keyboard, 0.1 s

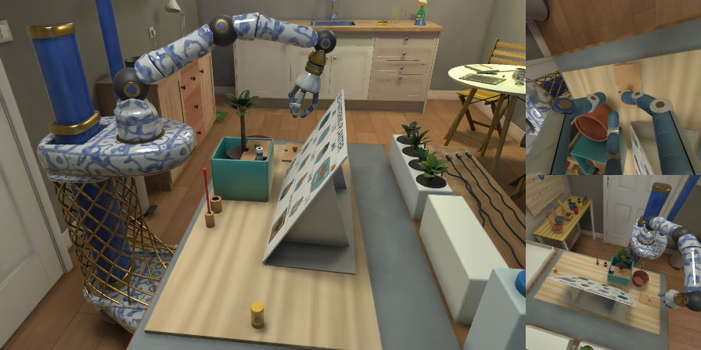R 114 434 1245, -32 95 3, 61 23 -76, 27, tips 0 -21 146, 19 11 146, -19 11 146. Base. Camera 583, -1 48 88, 100 2 0

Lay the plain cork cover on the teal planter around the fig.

> d1 f15 s10 q7 j1 x1
